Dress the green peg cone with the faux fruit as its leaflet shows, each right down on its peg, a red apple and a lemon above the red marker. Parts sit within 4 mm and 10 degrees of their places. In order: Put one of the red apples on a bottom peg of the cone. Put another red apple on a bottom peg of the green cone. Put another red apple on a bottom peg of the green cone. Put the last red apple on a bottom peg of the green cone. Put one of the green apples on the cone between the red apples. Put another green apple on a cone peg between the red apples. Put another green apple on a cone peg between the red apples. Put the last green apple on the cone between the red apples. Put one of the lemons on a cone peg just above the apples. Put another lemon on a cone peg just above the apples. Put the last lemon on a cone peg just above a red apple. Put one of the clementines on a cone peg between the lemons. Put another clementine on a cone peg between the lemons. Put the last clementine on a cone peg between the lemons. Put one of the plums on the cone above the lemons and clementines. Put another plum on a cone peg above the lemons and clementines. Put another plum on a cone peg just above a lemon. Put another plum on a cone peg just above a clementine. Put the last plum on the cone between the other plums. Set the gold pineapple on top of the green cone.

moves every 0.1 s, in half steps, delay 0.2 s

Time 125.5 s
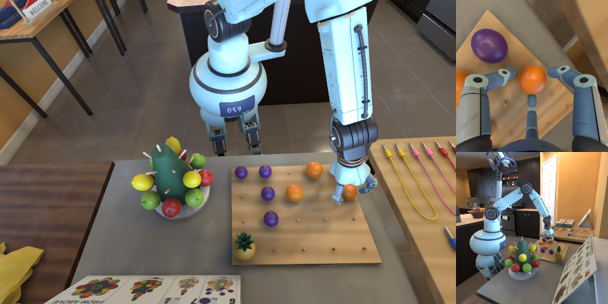C553 R581654328527596493524486404061t500462646i533519646m467520647e535523375

Rt500504500i497498500m504497500
hold
Rt500504500i496498500m504497500
Rt500504500i497498500m504498500
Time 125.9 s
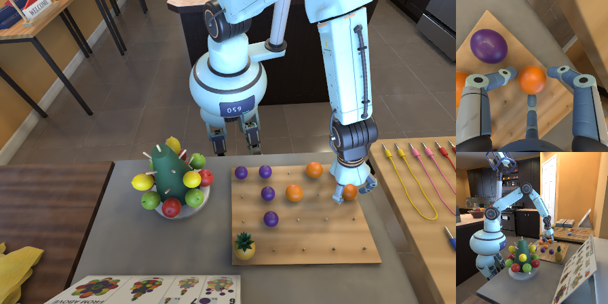C553 R581654328527596493524486404055t500465646i531518646m469518646e535523375

Rt500504500i497498500m504498500
Rt500504500i497498500m504498500
Rt500500501i500500501m501500500
Rt500510497i488493496m513492495
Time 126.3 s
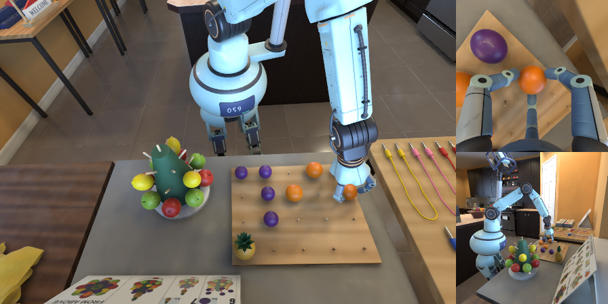C553 R581654328527596493524486404048t500468647i528516646m473516647e535523375

Rt500520492i476487489m524486488
Rt500522490i474485486m527484485
R500496500t500519492i478487489m523486488
R500478500t500516493i480488490m521487490
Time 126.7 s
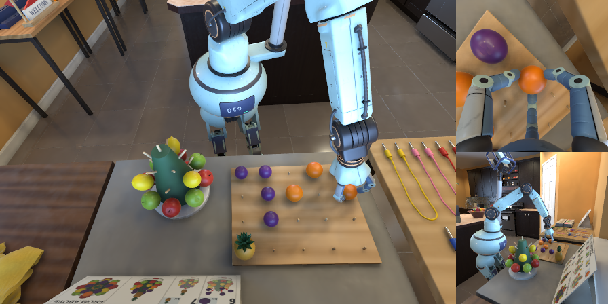C553 R581654328527596493524486404043t500470646i526515646m475515646e535523375

R496458498501502502500t500516494i481488491m520487491
R481452495505508501500t500515494i481489491m520488491
R461454493511514503500t500516494
R434458489515520505500
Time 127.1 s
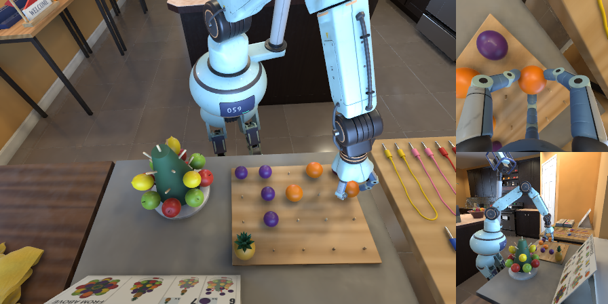C553 R579646327527596493521487403043t500470646i526515646m475515646e532518377

R413462485519524507500
R402466482520526509500
R397470481521526511500
R397474481519526512500
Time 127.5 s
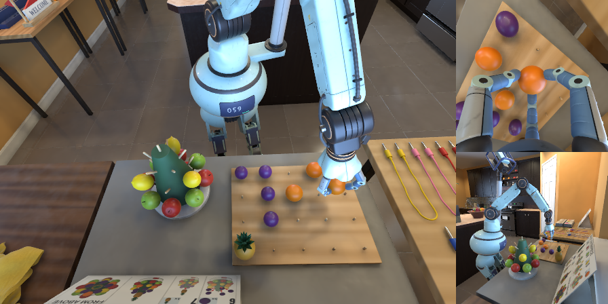C553 R561638325522598501504500400043t500470646i526515646m475515646e523513377

R396474479519524512500
R396476479518522515500
R394478480517522516500
R393480479516524514500
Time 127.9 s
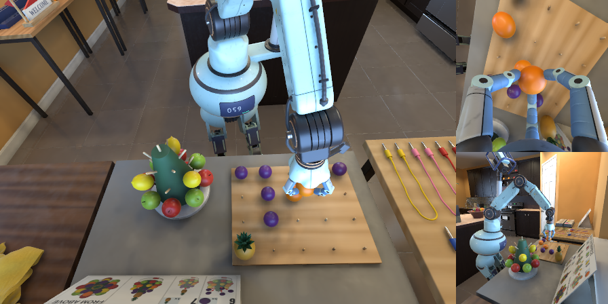C553 R538632321514598512485514402043t500470646i526515646m475515646e513512375

R394482480516524514500
R394482480516524514500
R392482481516524514500
R391484482516524514500i481488491m520487491
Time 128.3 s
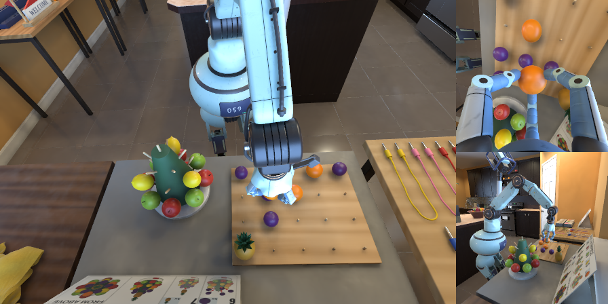C553 R514627317508597521466523409043t500470646i526515646m475515646e504513372

R394486483516526514500
R394488483514526515500
R392488484514524515500
R393488486515526517500
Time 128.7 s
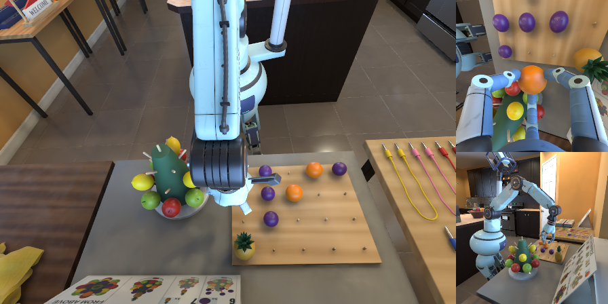C553 R490624314503595531447528420043t500470646i526515646m474515646e494518367

R394488488515528517500
R394490488515530517500
R399494492512528516500
R412498495512526516500
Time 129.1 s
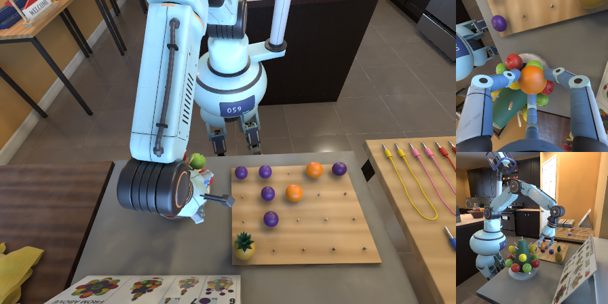C553 R467621311501591541428529437043t500470646i526515646m474515646e483528362

R430500501508524514500
R451508509506516510500
R473514514504508507500i482487491m519488491
R490510511502504503500
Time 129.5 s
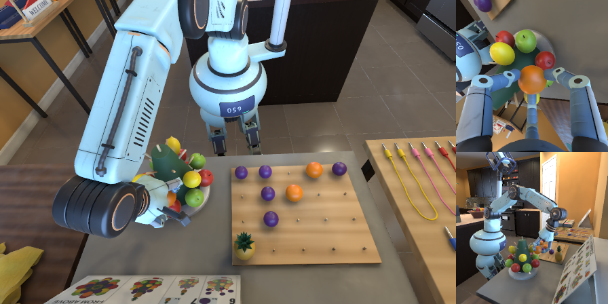C553 R451621311500588548416525453043t500470646i526515646m474515646e475536359

R498504504
R500500500
hold
hold
R501504502
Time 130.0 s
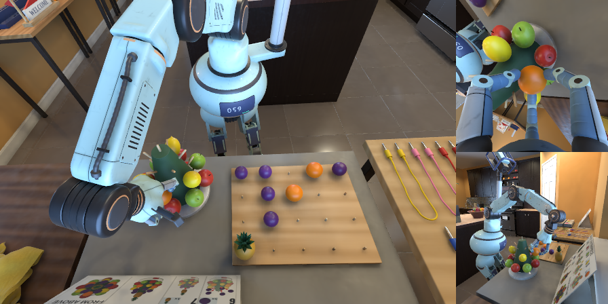C553 R449622313499587548414525455043t500470646i526515646m474515646e474536359

R502510503
R502510503
R501508506
R500508507
R501508509
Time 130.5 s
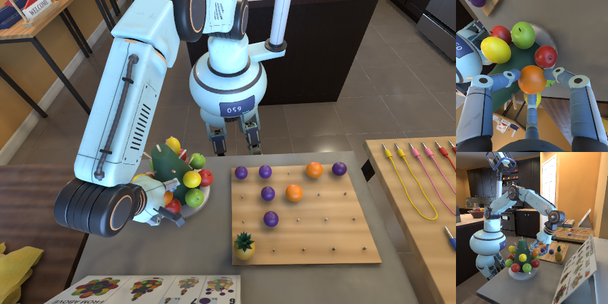C553 R450624313499587549414525455043t500470646i526515646m474515646e475536359

R500508507
R500508507
R500508507
R501506509
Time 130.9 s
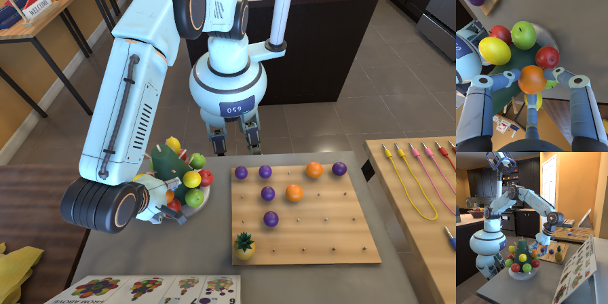C553 R450626315499587549414525455043t500470646i526515646m474515646e475535360

R501506509
R500508507
R500508507m519487491
R500506507
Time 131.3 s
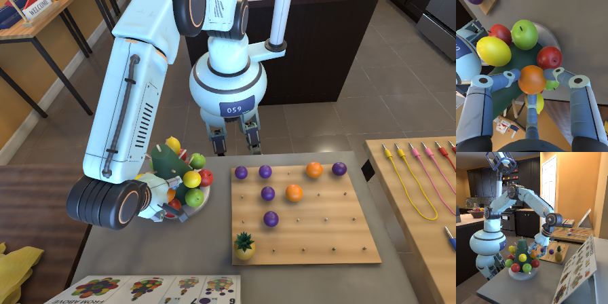C553 R450628317499588548414524455043t500470646i526515646m474515646e475534360

R499504505
hold
hold
R500500500500500500500
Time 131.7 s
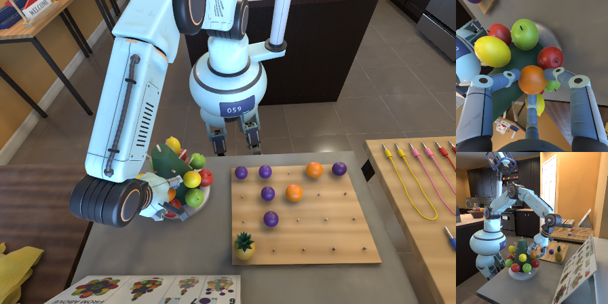C553 R449628318499588548414524454043t500470646i526514645m475515646e475533361

hold
hold
hold
R500500500
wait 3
Rt500514495i483489493m516488493
Rt500506498i493495497m507495497
Rt500499500i501500500m500501500
Rt500498500i502501500m498502500
Rt500496500i504502500m496502500
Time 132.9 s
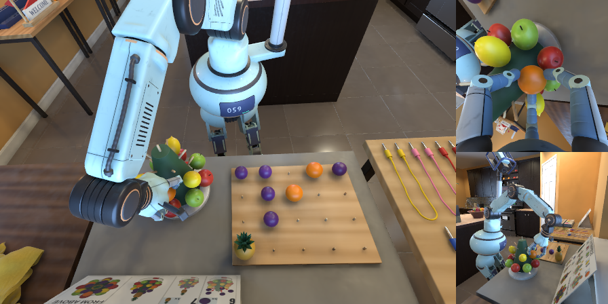C553 R450628318499588548414524454045t500469646i527515646m474515646e475534361

Rt500494500i505504500m494503500
Ri505504500
Ri503502501
hold
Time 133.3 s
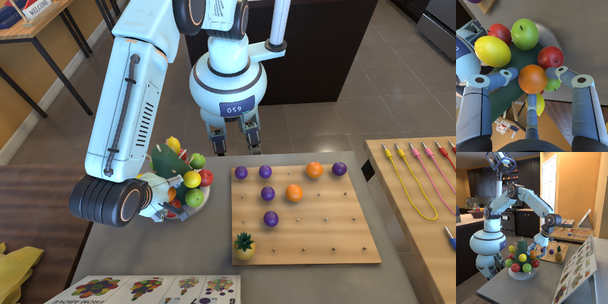C553 R450628318499588548414524454058t500463646i532518646m468518646e475534361

R500486493m499501501
R502470485
R512464481500498500500
R525464483498496501500
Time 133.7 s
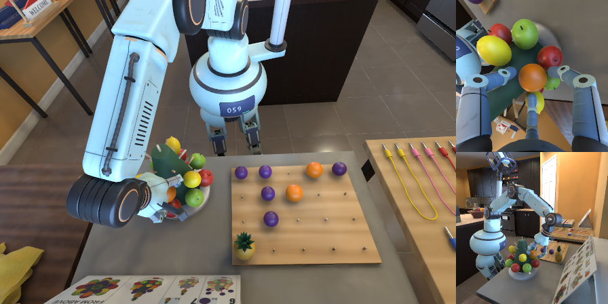C553 R450626316499588548414524454060t500462646i533519647m467519646e475534361

R549468489496492500500
R575474492495488499500
R596484495495486499500
R604496502492488498500
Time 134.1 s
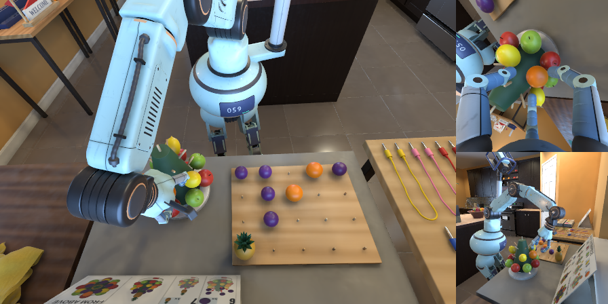C553 R460618313496589545417523449061t500462646i533519647m467520647e481528362

R607506507491488496500
R607510510491490496500
R604514513491490496500
R604518516491488496500
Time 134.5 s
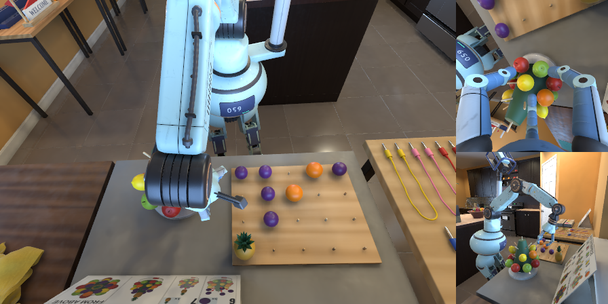C553 R483619314494592539423520440061t500462646i533519647m467520647e494521366

R603520519490490495500
R603520519490490495500
R600524521490490495500
R599526524487488494500
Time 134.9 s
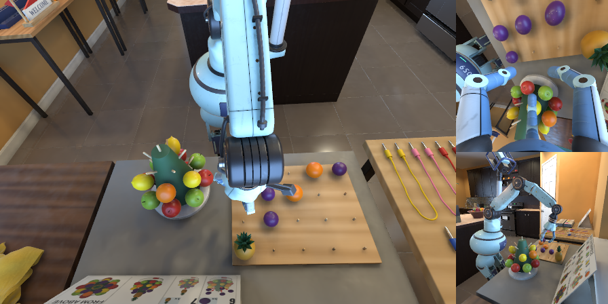C553 R506623318493595532429517432061t500462646i533519647m467520647e504516370

R600530526486488492500
R598532527486488492500
R587534524487488494500
R577538523487488494500
